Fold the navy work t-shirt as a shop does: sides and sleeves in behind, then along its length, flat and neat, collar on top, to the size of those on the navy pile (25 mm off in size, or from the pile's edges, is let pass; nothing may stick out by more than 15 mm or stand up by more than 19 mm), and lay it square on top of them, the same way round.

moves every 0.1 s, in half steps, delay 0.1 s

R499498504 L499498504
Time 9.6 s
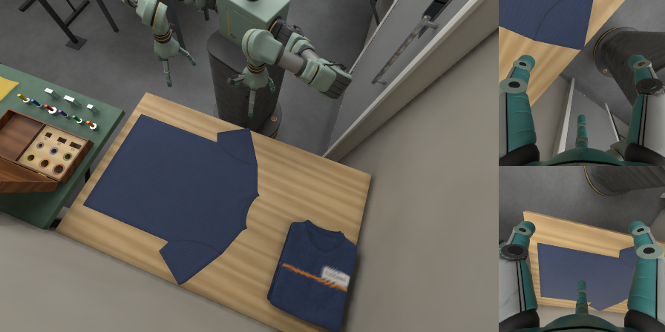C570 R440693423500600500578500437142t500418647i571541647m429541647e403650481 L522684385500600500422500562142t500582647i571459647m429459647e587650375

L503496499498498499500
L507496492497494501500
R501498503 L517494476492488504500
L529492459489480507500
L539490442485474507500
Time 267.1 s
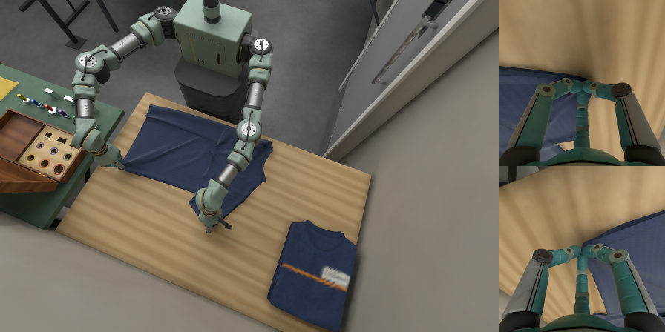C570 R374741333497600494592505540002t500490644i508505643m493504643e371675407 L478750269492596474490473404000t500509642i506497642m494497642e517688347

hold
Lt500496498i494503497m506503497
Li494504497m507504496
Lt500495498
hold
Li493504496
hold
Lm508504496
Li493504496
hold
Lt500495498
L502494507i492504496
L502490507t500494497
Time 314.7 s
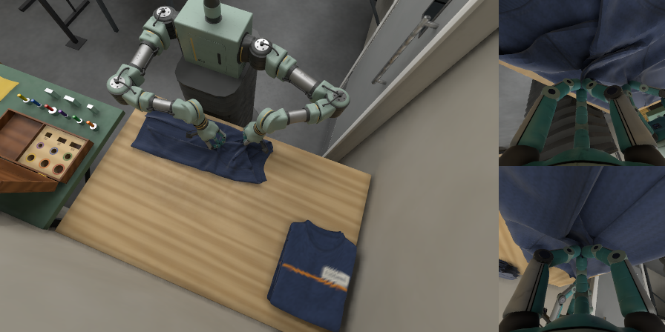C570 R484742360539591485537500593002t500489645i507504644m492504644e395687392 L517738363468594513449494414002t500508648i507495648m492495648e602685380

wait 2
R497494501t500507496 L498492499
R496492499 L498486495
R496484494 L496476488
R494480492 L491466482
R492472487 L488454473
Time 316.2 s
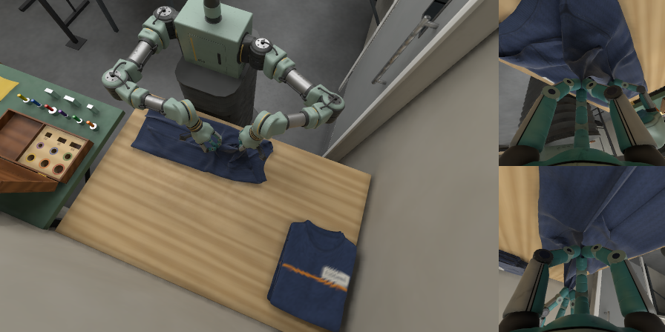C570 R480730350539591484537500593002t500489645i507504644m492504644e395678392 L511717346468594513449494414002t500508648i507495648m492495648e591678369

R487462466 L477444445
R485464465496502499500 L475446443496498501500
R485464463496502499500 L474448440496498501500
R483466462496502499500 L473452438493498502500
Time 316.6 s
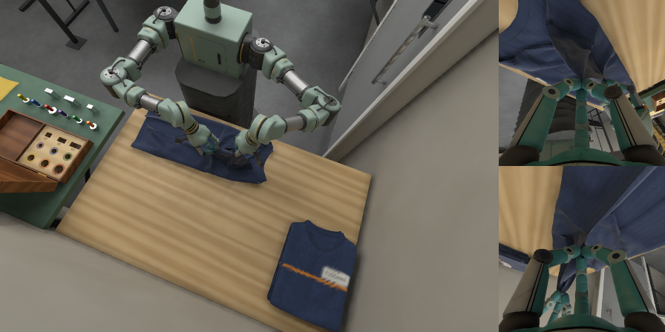C570 R478724344540590482537502593002t500489645i507504644m492504644e395675392 L507708336467594511449492414002t500508648i507495648m492495648e584674364

R484468461494500498500 L473458438
R483474462 L473466438
R485478463496500499500 L473476438496500501500
R485484463494502500500 L474486436493498502500
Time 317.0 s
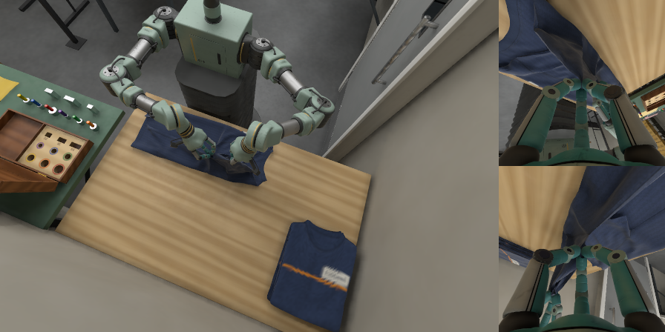C570 R475719336540589480537504593002t500489645i507504644m492504644e397673392 L502702323466594508450489414002t500508648i507495648m492495648e576670359

R485486463491502501500 L474492436490498503500
R487488464489502500500 L474496436490498503500
R487490464489502500500 L473498438489498502500
R487490464491502501500 L473502438489498502500
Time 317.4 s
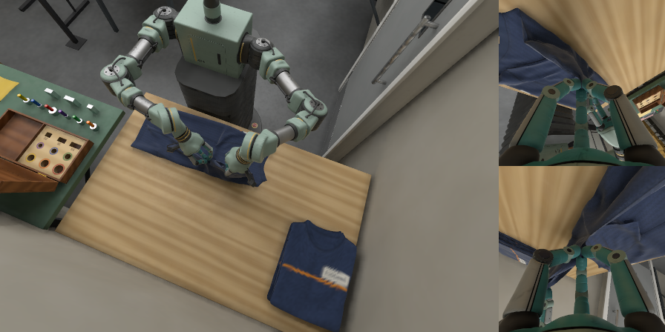C570 R473718330540588476538508592002t500489645i507504644m492504644e398672392 L498702313465594504450485414002t500508648i507495648m492494648e569668356

R487492464490504503500 L474504436489498502500
R487492464490504503500 L474506436490498503500
R489494464489502502500 L475506438490498503500
R488494468491502501500 L477508445491498501500
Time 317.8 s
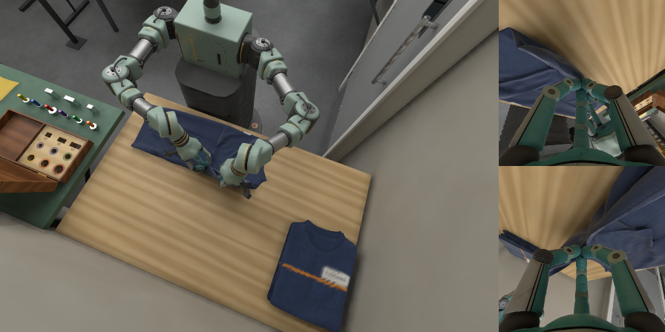C570 R471717322538587470540514591002t500489645i507504644m492504644e400672391 L493704301463593498452479415002t500508648i507495648m493494648e562668352

R490496473491502501500 L480508453
R493496483 L484506467496498501500
R495498490 L490504480496498501500
hold
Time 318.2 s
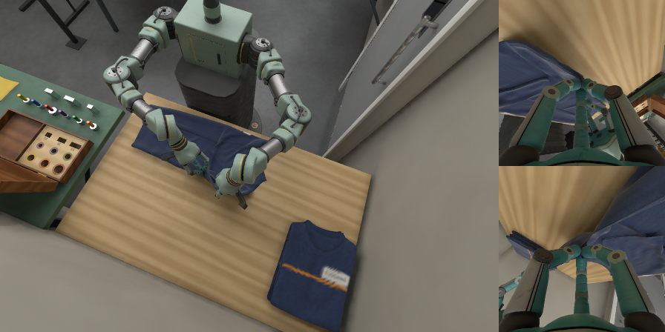C570 R470717319537587467540517590002t500489645i507504644m492504644e401672391 L491705295463593496452477415002t500508648i507495648m493494648e556669351

L499498497497500501500
hold
hold
hold
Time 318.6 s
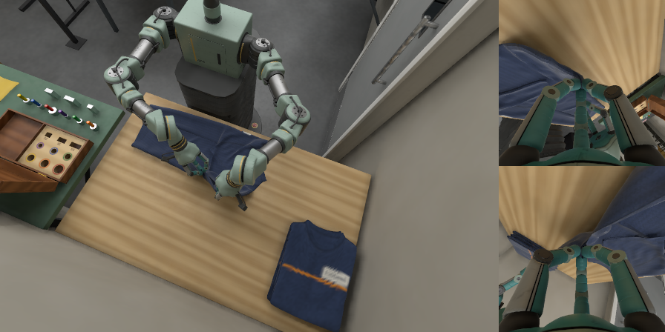C570 R470717318537587467540517590002t500489645i507504644m492504644e401672391 L491705294463593495452476415002t500508648i507495648m493494648e556669350

hold
hold
R499496504 L498496506
hold
L498496506
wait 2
R498496506 L501494509
R499496508 L504492514
R502496513502500501500 L506488525503500499500
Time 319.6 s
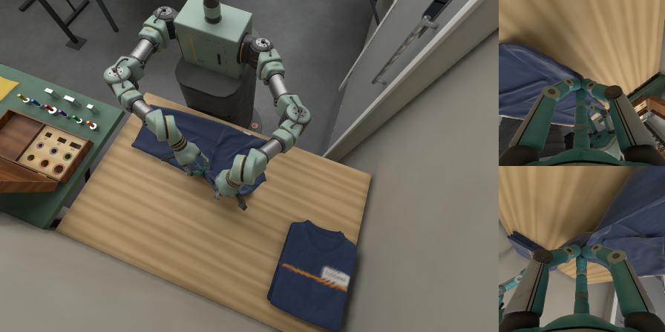C570 R470717319537587467540517590002t500489645i507504644m492504644e401672391 L491705295463593495453476415002t500508648i507495648m493494648e557669351

R504498520504498499500 L511486536
R503500527 L515486548505502498500
R505500529504498499500 L518488557505502498500
R506502532506498500500 L521488562507502498500
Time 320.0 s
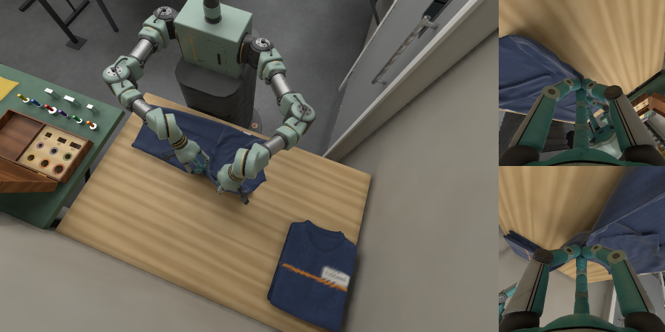C570 R471717322538587469540515591002t500489645i507504644m492504644e400672391 L493703302464593497452478415002t500508648i507495648m493494648e562668352

R507502534506498500500 L522490565507502498500
R508504537506498500500 L524492565507502498500
R508504537507500498500 L523496567507502498500
R510506539507500498500 L524500570507502498500
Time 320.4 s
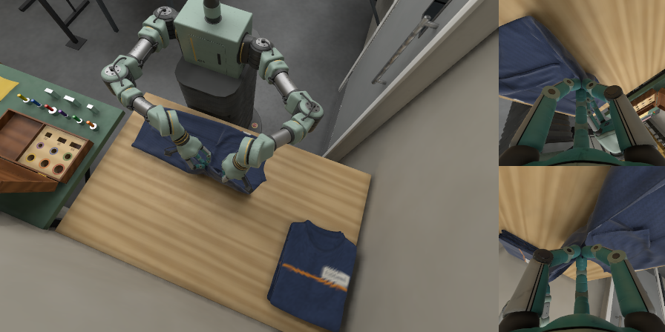C570 R472718327538588473539512591002t500489645i507504644m492504644e398672392 L497703312465593501451482415001t500508648i507495648m493494648e569669356

R511508540507500498500 L524506570507500498500
R515512543506498500500 L526514571507500498500
R514514545506498500500 L527522573
R513518547 L527530573505502498500
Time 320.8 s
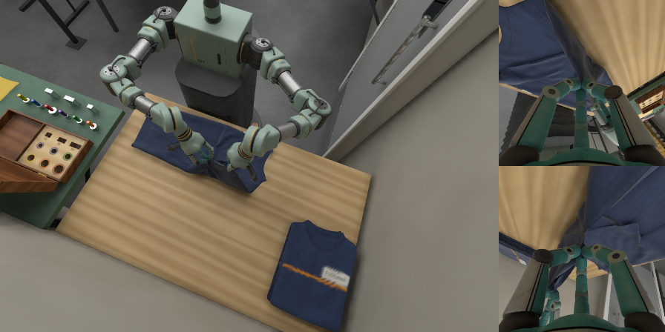C570 R475720334539589476538508592002t500489645i507504644m492504644e397673392 L502705324465594504451485414001t500508648i507495648m493494648e577671360

R515520548504498499500 L527534575507502498500
R516522546504498499500 L526538572507502498500
R515524543506498500500 L526540571507502498500
R515526541506498500500 L526542566
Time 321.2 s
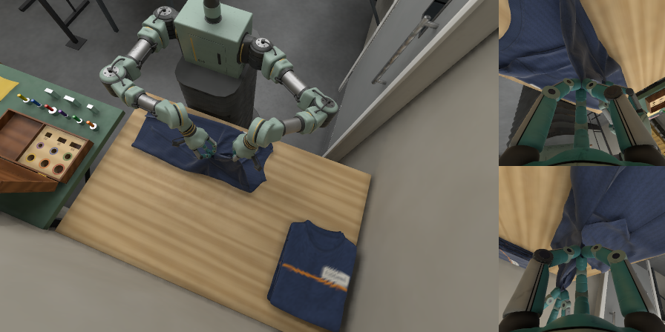C570 R477724341539590479538505592002t500489645i507504644m492504644e395675392 L507711336466594507450489414001t500508648i507495648m493494648e585676364

R513526541 L524544565504500499500
R514528539504500499500 L523546563504500499500
R512530538504500499500 L521552562505502498500
R513534536 L522556558505502498500
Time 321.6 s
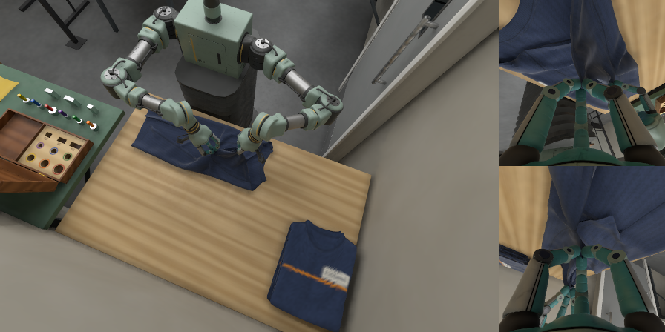C570 R480729348539590482537503593002t500489645i507504644m492504644e395678392 L511720346467594509450491414001t500508648i507495648m493494648e592680370

R512536534504498499500 L521558556
R510534531 L518556551504500499500
R509530529 L515550543
R507522522502500501500 L512538534
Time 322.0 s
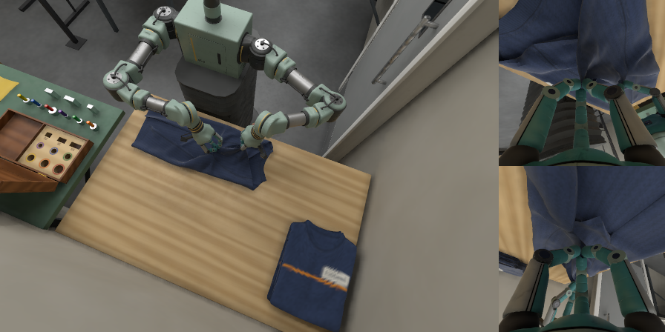C570 R482736353539591484537501593002t500489645i507504644m492504644e395682392 L514730354468594512449493414001t500508648i507495648m493494648e597684375

R504516514 L507526523
R501508509 L504512514
hold
hold
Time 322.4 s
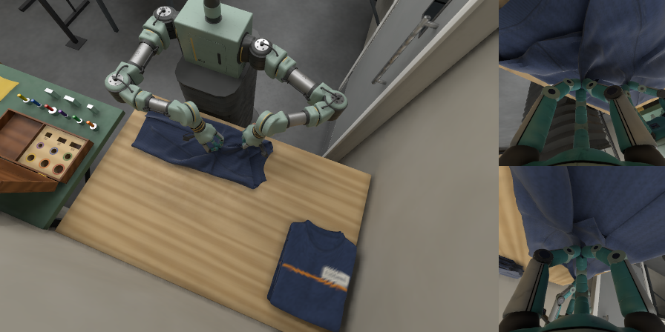C570 R483738354539591484537500593002t500489645i507504644m492504644e395683392 L515733357468594512449493414001t500508648i507495648m493494648e599685376

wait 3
R499498504 L499500502
R501502504 L499506504
R500508506 L501514504e499498497
R502514507 L502522507
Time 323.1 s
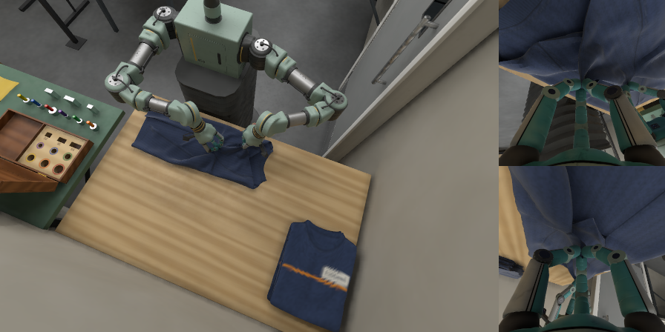C570 R482738354539591484537500593002t500489645i507504644m492504644e395684392 L515734357468594512449494414001t500508648i507495648m493494648e599685377

R504518508 L502528507
R504518508 L504534508
R504518508 L504534508
R503518510 L504530508
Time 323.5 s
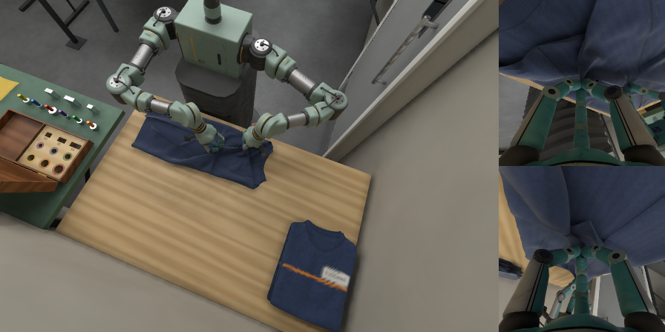C570 R483742355539591484537500593002t500489645i507504644m492504644e395686392 L516740358468594512449494414001t500508648i507495648m493494648e600686378

R502514507 L502522507
R500508506 L501514504
R501502504 L499508504
R499500504
